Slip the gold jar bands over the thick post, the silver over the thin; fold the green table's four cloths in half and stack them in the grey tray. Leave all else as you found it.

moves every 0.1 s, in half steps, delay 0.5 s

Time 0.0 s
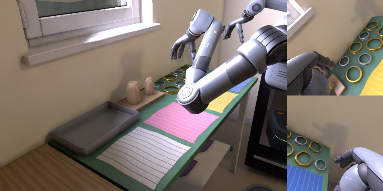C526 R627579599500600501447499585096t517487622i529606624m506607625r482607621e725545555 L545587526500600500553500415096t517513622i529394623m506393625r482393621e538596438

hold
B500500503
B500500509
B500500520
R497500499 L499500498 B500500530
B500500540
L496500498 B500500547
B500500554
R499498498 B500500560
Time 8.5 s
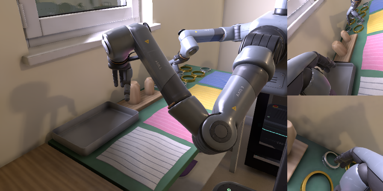C526 R533623557500600500444500583096t517487622i529606623m506607625r487540567e627568580 L478587438500600500510500400096t517513622i529394623m506393625r482393621e538589373

R501502502
R500506500503500501500
R500510500
R497510499501500502500
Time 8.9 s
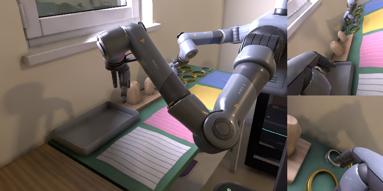C526 R533625555500600500445500584096t517487622i529606623m506607625r487540567e625570579 L477587436500600500505500400096t517513622i529394623m506393625r482393621e538586371

R497510499501500502500
R500510500
R500510500
R500512500
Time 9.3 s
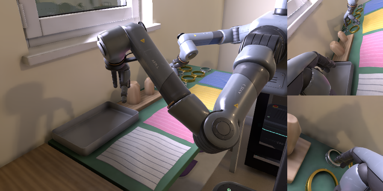C526 R533626556500600501445499584096t517487622i529606623m506607625r487540567e625570579 L478587436500600500505500400096t517513622i529394623m506393625r482393621e538586371

R500512500
R500510500
R500510500
R502512499
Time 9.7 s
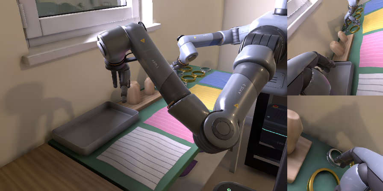C526 R532629556499600502445498584096t517487622i529606623m506607625r487540567e625571579 L478587436500600500505500400096t517513622i529394623m506393625r482393621e538586371

R502512499
R500510500
R500510500
R500512500
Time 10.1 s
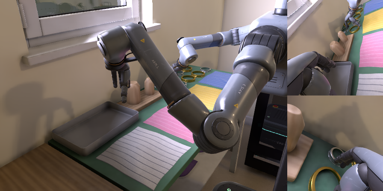C526 R532631556499600502445498584096t517487622i529606623m506607625r487540567e624572578 L478587436500600500505500400096t517513622i529394623m506393625r482393621e538586371

R500512500
R500510500
R500506500
R500504500
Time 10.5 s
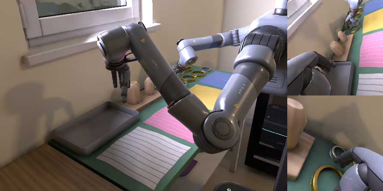C526 R532634556499600502445498584096t517487622i529606623m506607625r487540567e624573578 L478587436500600500505500400096t517513622i529394623m506393625r482393621e538586371

R500506500
R500506500
R500504500
R500504500
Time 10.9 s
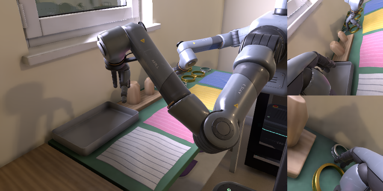C526 R532636556499600502445498584096t517487622i529606623m506607625r487540567e624574577 L478587436500600500505500400096t517513622i529394623m506393625r482393621e538586371

R500504500
R500504500
R500504500
hold
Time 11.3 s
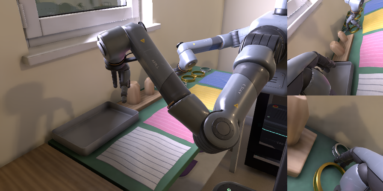C526 R532637556499600502445498584096t517487622i529606623m506607625r487540567e624574577 L478587436500600500505500400096t517513622i529394623m506393625r482393621e538586371

R502500499500500500500
hold
R501500502
hold
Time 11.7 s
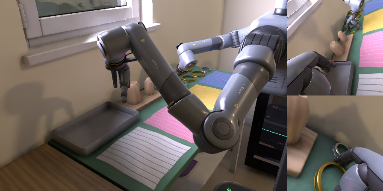C526 R532638556499600502445498584096t517487622i529606623m506607625r487540567e624575577 L478586436500600500505500400096t517513622i529394623m506393625r482393621e538586371

hold
R500498500t500502500i500499500m500498500
R500496500t500507502i499493501m500492500
Rt500512502i499489501m500488500
Rt500514501i499487500m500488500
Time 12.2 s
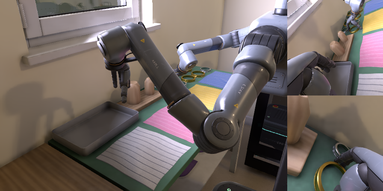C526 R532638556499600502445498584096t517487622i529606623m506607624r487540567e624575577 L478587436500600500505500400096t517513622i529394623m506393625r482393621e538586371

R500498500i500497500m500495500
Rt500501502i500499501m500500501
Rt500505502i500497501m500498500r500501498
Rt500506501i499493501m500494500r500500497
Rt501508502i500494501m500495500r500500497
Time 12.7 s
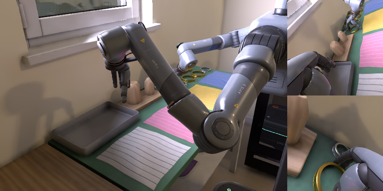C526 R532638556499600502445498584090t517493623i528599625m506600624r487540567e624575577 L478587436500600500505500400096t517513622i529394623m506393625r482393621e538586371

Rt501509502m500495500r500500497
R500498500t500510502i500494501m500494500r500500497
R500484500r500500497
R500468500r500500497
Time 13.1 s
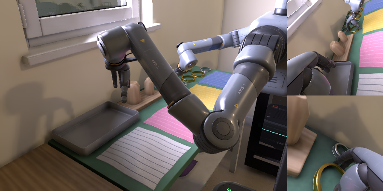C526 R532637556499600502445498584087t517494624i528597625m506598625r487540566e624574577 L478587436500600500505500400096t517513622i529394623m506393625r482393621e538586371

R499450498e501486506
R496436498r500501497e497482507
R489424493500498500500e487476505
R480418486500494500500
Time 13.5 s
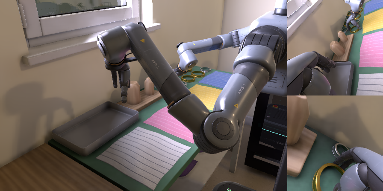C526 R532637556499600502445498584085t517495624i528596625m506597624r487540562e624574577 L478587436500600500505500400096t517513622i529394623m506393625r482393621e538586371

R471420478502492499500t501509502r500501499
R460422473500490500500
R454432467499490498500
R451444462499490498500
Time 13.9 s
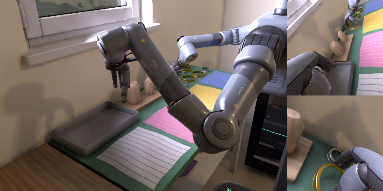C526 R532627555499600502445498584084t516495624i528596625m506597624r487540559e624571579 L478587436500600500505500400096t517513622i529394623m506393625r482393621e538586371

R444460457500490500500
R438476451501490502500e434498467
R432488445501490502500e431504459
R430496442500490500500
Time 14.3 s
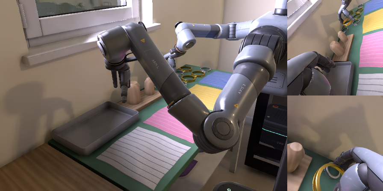C526 R526609551498600502441497580085t516494624i528596625m506596624r487542557e617565579 L478586436500600500505500400096t517513622i529394623m506393625r482393621e538586371

R427498441500490500500
R428500443499492503500
R430500442499492503500
R431500443501490502500e446494441
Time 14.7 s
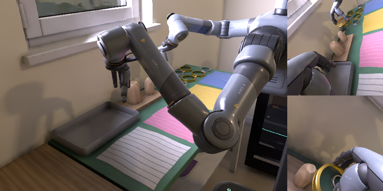C526 R513600541499600502435498576085t517494624i528596625m506596624r487542557e603562573 L478587436500600500505500400096t517513622i529394623m506393625r482393621e538586371

R440506450501492502500e454498443
R454514458e466490455
R468516470e476486468
R480514482499500503500e485490479
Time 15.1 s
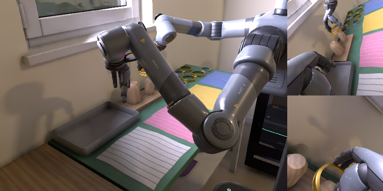C526 R497599528499600501430498571085t517495624i528596625m506596624r487542557e588561562 L477587436500600500505500400096t517513622i529394623m506393625r482393621e538586371

R489510490
hold
hold
hold
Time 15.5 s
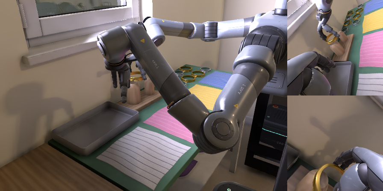C526 R484601517499600502426498567085t517495624i528596625m506596624r487542557e578559550 L477587436500600500505500400096t517513622i529394623m506393625r482393621e538586371

R501502502
R501506502
R499510503
R499510503
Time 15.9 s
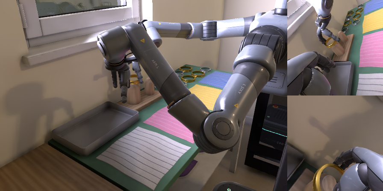C526 R481603514499600502426498567085t517495624i528596625m506596624r487542557e575558547 L477587436500600500505500400096t517513622i529394623m506393625r482393621e538586371

R500510500
R500512500
R500512500
R500512500
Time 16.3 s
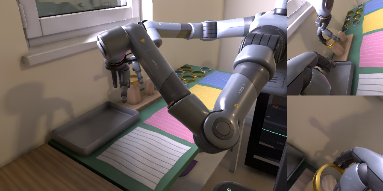C526 R481604514498600502426498567085t517495624i528596625m506596624r487542557e576558547 L478587436500600500505500400096t517513622i529394623m506393625r482393621e538586371

R502510499
R502510499
R500510500
R500512500
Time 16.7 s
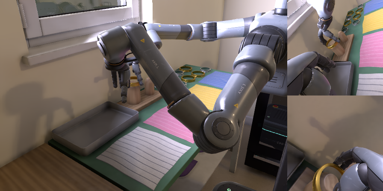C526 R481606515498600502426498567085t517495624i528596625m506596624r487542557e576559547 L477587436500600500505500400096t517513622i529394623m506393625r482393621e538586371

R500512500
R501510502
R501510502
R500510500
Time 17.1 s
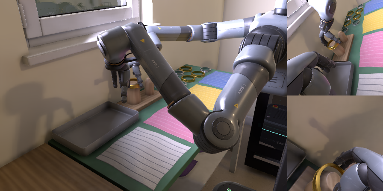C526 R481609514498600502426498567085t517495624i528596625m506596624r487542557e576560547 L477587436500600500505500400096t517513622i529394623m506393625r482393621e538586371

R500510500
R502510499
R502512499
R500512500
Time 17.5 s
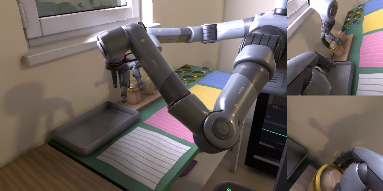C526 R481611514498600502426498567085t517495624i528596625m506596624r487542557e576561547 L477587436500600500505500400096t517513622i529394623m506393625r482393621e538586371

R500510500
R500508500
R500508500e497494499
R501508502e499492503
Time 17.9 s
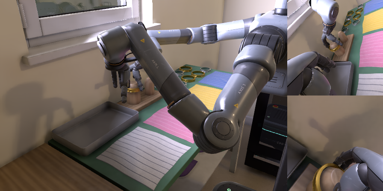C526 R481614515498600502426498567085t517495624i528596625m506596624r487542557e576562546 L477587436500600500505500400096t517513622i529394623m506393625r482393621e538586371

R501506502e499492503
R500504500
hold
hold
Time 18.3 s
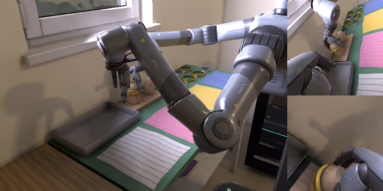C526 R481616514498600502426498567085t517495624i528596625m506596624r487542557e576563546 L477587436500600500505500400096t517513622i529394623m506393625r482393621e538586371

hold
R500502500t500504501i500497500m500497500
R500504500t500499500i500499500m500499500
Ri500501500m500501500
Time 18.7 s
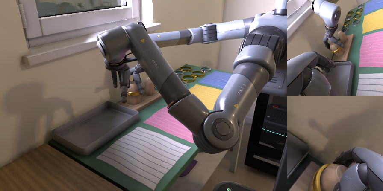C526 R481618515498600502426498567085t517495624i528596625m506596624r487542557e576561546 L478587436500600500505500400096t517513622i529394623m506393625r482393621e538586371

Rt500499500i500502500m500502500
Rt500499500i500503500m500503500
Rt500498499i500503500m500503500
Rt500497499i501507499m500508500r500499503
Rt500497499r500499505
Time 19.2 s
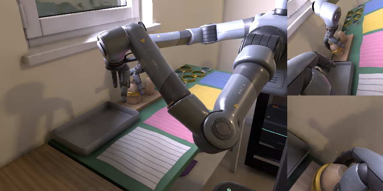C526 R481618514498600502426498567087t517493624i528596625m506596624r487542557e576561546 L477587436500600500505500400096t517513622i529394623m506393625r482393621e538586371

Rr500498506
Rr500499505
Rr500500506
hold
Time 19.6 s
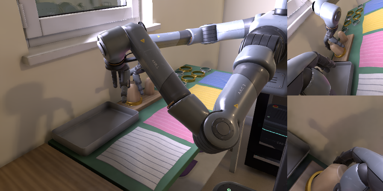C526 R481618514498600502426498567092t516491623i528600625m506600625r487542557e576561546 L478587436500600500505500400096t517513622i529394623m506393625r482393621e538586371

Rr500500504
Rr500500503
R500502500
hold
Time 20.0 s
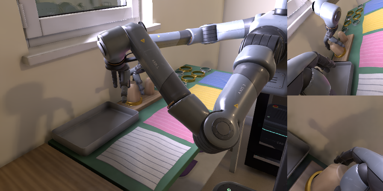C526 R481618515498600502426498567096t516489622i529605624m506606625r487540564e576561546 L478586436500600500505500400096t517513622i529394623m506393625r482393621e538586371

Rr500501501
hold
R499500498t501501501i500499501m500498500
R499488498t501498500i500501500m500501500
R497474499
R498456501r500500499
R503442501
R511438510r500499498
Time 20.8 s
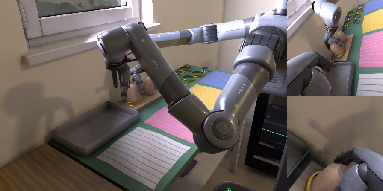C526 R481618515498600502426498567096t516489622i529605624m506606625r487540568e576561546 L478586436500600500505500400096t517513622i529394623m506393625r482393621e538586371

R522444522500502500500
R538464536500504500500e528494544
R554486551500506500500
R565500561499508498500
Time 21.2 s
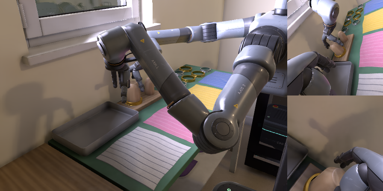C526 R481612514498600501426498567096t517487622i529606624m506607625r487541568e576559547 L477587436500600500505500400096t517513622i529394623m506393625r482393621e538586371

R569504564501508497500
R570504563501508497500
R570506563499510498500
R569506564499510498500e569506549
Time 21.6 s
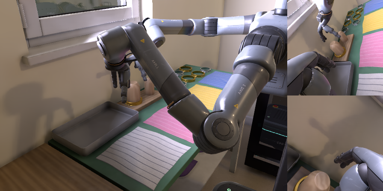C526 R486601519498600502427497568096t517487622i529606624m506607625r487540567e579554553 L477587436500600500505500400096t517513622i529394623m506393625r482393621e538586371

R569504564499508498500e571502544
R568504562499508498500e573496540
R568506562502508499500e574496535
R566512563502508499500 L500500500
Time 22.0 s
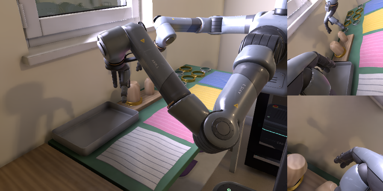C526 R501601532498600502431497572096t517487622i529606624m506607625r487540567e591554567 L477587436500600500505500400096t517513622i529394623m506393625r482393621e538586371

R564516564499508498500
R561520563499508498500
R561526563500508500500
R562528565500508500500
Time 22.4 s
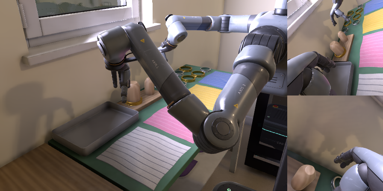C526 R516602546498600501436498577096t517487622i529606624m506607625r487540567e608554577 L478586436500600500505500400096t517513622i529394623m506393625r482393621e538586371

R561528563499508498500
R560528562499508498500
R560528565500508500500
R560528565500508500500
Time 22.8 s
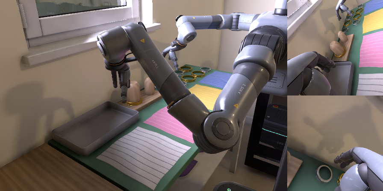C526 R530605560498600502440497580096t517487622i529606624m506607625r487540567e625553583 L477587436500600500505500400096t517513622i529394623m506393625r482393621e538586371

R561528563500508500500
R559528563502508499500
R554528559500508500500
R541536545500506500500
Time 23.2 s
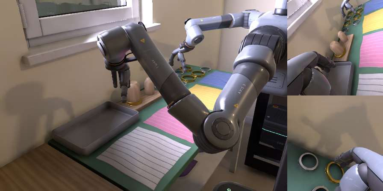C526 R544612575499600502445498584096t517487622i529606624m506607625r487540567e642550584 L478587436500600500505500400096t517513622i529394623m506393625r482393621e538586371

R525542530
R510538517
R503530510
R502518503
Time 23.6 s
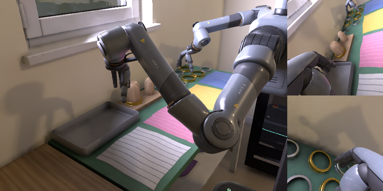C526 R557618589499600502451497587096t517487622i529606624m506607625r487540567e655545582 L478586436500600500505500400096t517513622i529394623m506393625r482393621e538586371

hold
hold
hold
hold
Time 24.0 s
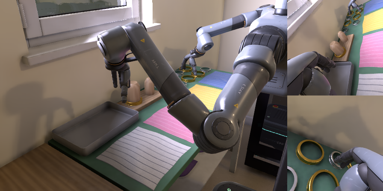C526 R563626596499600502453498588096t517487622i529606624m506607625r487540567e659545581 L478586436500600500505500400096t517513622i529394623m506393625r482393621e538586371

hold
hold
hold
hold
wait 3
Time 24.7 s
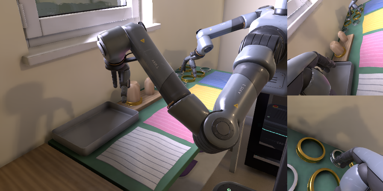C526 R564629597499600502453497588096t517487622i529606624m506607625r487540567e658546581 L477587436500600500505500400096t517513622i529394623m506393625r482393621e538586371

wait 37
R500508500
R500518500
R500524500
R501526502
R500526500
R500522500
R500516500
R500512500
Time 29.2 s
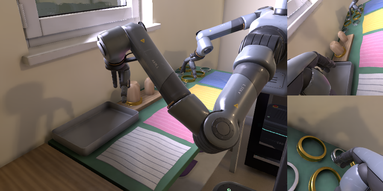C526 R563631597499600502453498588096t517487622i529606624m506607625r487540567e658547582 L477587436500600500505500400096t517513622i529394623m506393625r482393621e538586371

hold
hold
hold
hold
